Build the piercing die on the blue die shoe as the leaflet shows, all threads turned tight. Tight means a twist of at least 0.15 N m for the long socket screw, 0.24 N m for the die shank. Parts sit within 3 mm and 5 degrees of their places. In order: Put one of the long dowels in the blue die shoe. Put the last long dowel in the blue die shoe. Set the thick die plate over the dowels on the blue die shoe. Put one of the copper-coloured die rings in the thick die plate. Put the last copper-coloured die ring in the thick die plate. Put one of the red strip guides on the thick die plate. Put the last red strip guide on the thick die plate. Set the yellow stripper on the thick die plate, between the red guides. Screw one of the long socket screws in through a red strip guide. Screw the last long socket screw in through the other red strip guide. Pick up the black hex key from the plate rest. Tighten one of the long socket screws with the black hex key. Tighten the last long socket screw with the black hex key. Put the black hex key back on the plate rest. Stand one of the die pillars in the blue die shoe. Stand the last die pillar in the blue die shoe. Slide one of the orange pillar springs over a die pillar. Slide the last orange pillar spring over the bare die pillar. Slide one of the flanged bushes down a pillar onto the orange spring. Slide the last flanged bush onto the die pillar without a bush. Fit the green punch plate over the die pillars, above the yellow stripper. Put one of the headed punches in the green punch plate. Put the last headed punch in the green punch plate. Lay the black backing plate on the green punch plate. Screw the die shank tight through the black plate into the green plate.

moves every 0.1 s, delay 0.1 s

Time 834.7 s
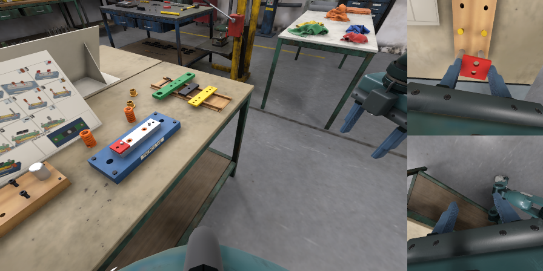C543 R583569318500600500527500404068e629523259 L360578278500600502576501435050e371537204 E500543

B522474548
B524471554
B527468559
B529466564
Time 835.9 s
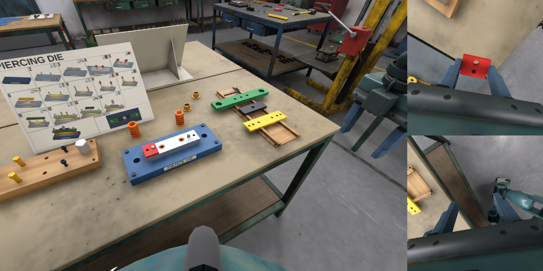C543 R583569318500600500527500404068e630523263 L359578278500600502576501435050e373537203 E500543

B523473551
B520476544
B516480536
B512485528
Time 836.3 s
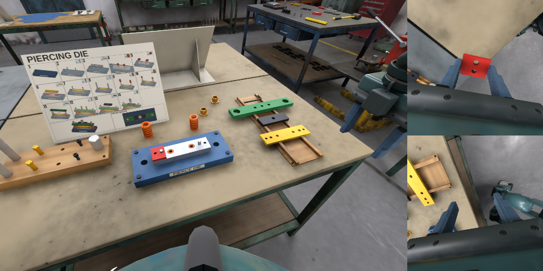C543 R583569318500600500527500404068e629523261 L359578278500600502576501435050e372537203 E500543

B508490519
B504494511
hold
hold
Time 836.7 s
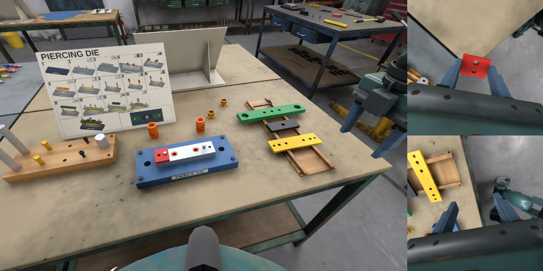C543 R583569318500600500527500404068e629523259 L360578278500600502576501435050e371537204 E500543

hold
hold
hold
L508500504500506500500
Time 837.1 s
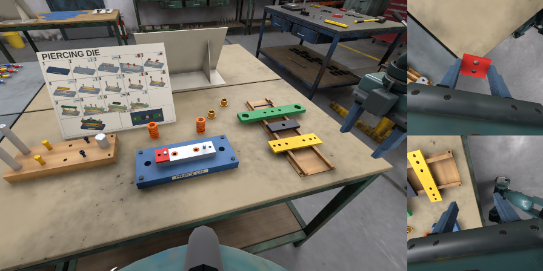C543 R583569318500600500527500404068e629523259 L360578278500600502576501435050e371537204 E500543

L517502508500513500500
L529504514500521500500
L538505519500528500500
L544505522500532500500
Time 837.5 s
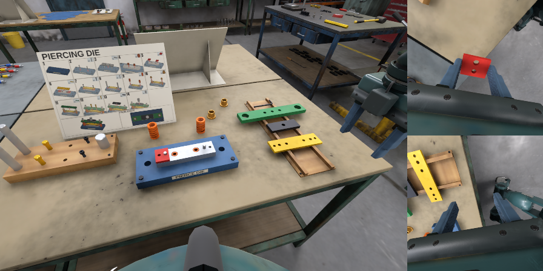C543 R583569318500600500527500404068e629523259 L370579283500600502555501416050e369537209 E500543

L546506523500534500500
L547506524500535500500
L548506524500536500500
L548506523500535500500
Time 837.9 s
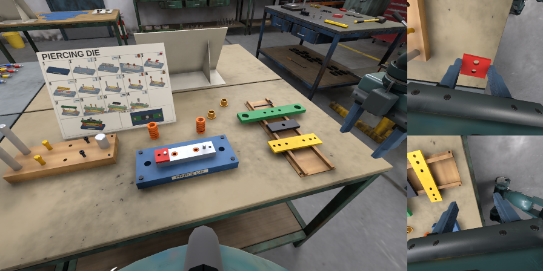C543 R583569318500600500527500404068e629523259 L390582293500600501507501400050e366537222 E500543

L548506524500535499500
L547506524500535499500
L547506524500535500500
L547506523500535500500e507504553
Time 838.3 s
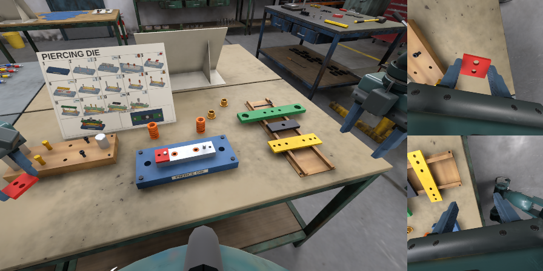C543 R583569318500600500527500404068e629523259 L413585304500600501451501413050e366540243 E500543

L547506524500535500500e511503553
L547506524500535500500e515503553
L548506524500535500500
L548506524500535499500
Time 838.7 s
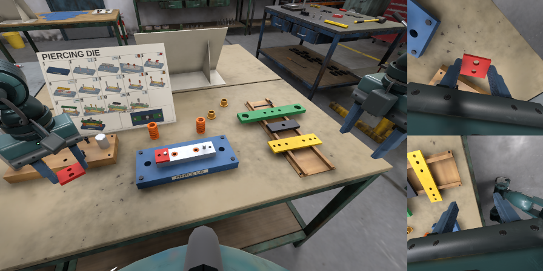C543 R583569318500600500527500404068e629523259 L433587314500600500414500449050e373541266 E500543

L547506523501535499500
L547506523501535499500
L548506524500536500500
L547506524500535500500
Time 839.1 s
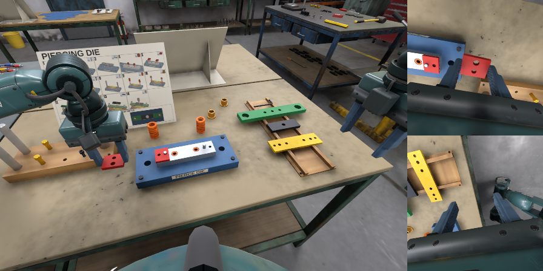C543 R583569318500600500527500404068e629523259 L450590323500600500400500491050e386543285 E500543

L547507523500535500500
L547507523501535499500
L547506523500535499500
L547506524500535499500
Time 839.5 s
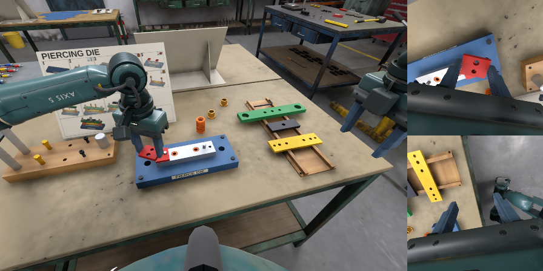C543 R583569318500600500527500404068e629523259 L472593334501600499412501547050e403545299 E500543

L547506524501535500500
L547507524501536500500
L547507524500535499500
L543508523500532499500
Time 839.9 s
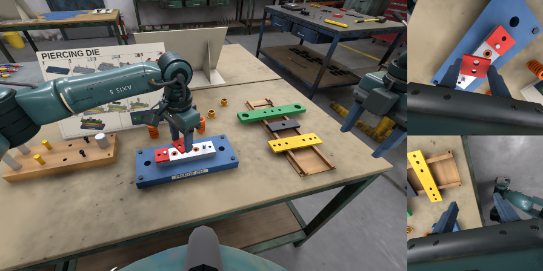C543 R583569318500600500527500404068e629523259 L492596344501600499446501584050e424546308 E500543

L539510520501529499500
L529510515501522500500
L518508510501514500500
L507505506500507499500
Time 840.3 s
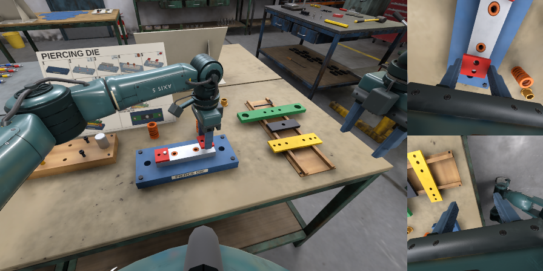C543 R583569318500600500527500404068e629523259 L503599349500600500471500596050e439546310 E500543

L502502502
L500500500500500500500
hold
hold
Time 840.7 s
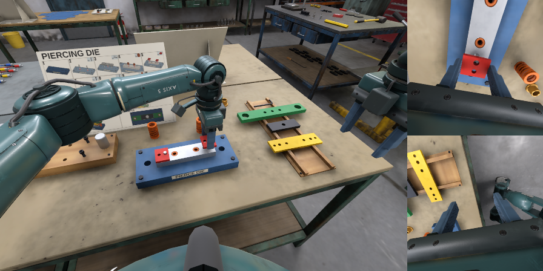C543 R583569318500600500527500404068e629523259 L503600350501600500473501596050e440547310 E500543

L499500500501500498500
L498500500502500496500
L498503500502500496500
L500506500
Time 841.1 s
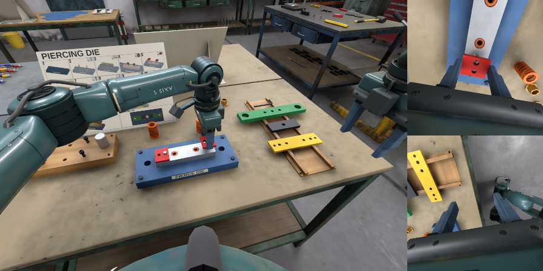C543 R583569318500600500527500404068e629523259 L503600350505600502474499596050e437547310 E500543

L501509500
L501511499
L500510499
L500508500
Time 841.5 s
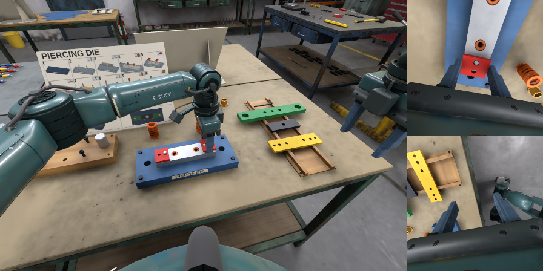C543 R583569318500600500527500404068e629523259 L503605350505600502473499596050e437550309 E500543

L500505500
hold
hold
L500502500500500500518
hold
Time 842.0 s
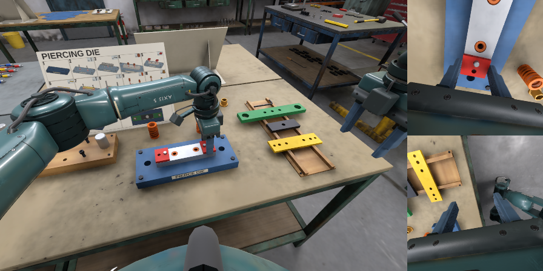C543 R583569318500600500527500404068e629523259 L503605350505600502474500596050e437550310 E500543

hold
hold
hold
hold
R500507508 L499489500
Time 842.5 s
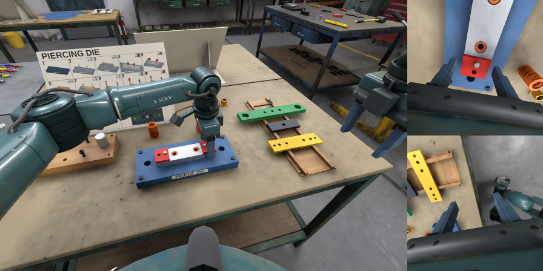C543 R583569318500600500527500404068e629523259 L503606350505600502474500596068e437550309 E500543

R499515517 L496478499
R498525528500501500500 L483471494500502501500
R497533537 L468471488500506501500
R497539544e483499533 L453472484500508501500
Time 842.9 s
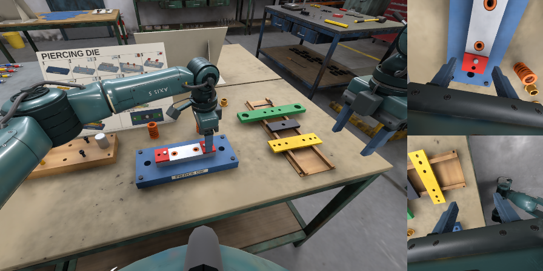C543 R582576326499600500526500403068e625523267 L498597348504600502476499597068e429545309 E500543

R497542548501501500500 L445476480500510501500
R497543549 L441479478499511501500
R497543548501501500500 L440481477499511501500
R498539545 L440481478499511501500
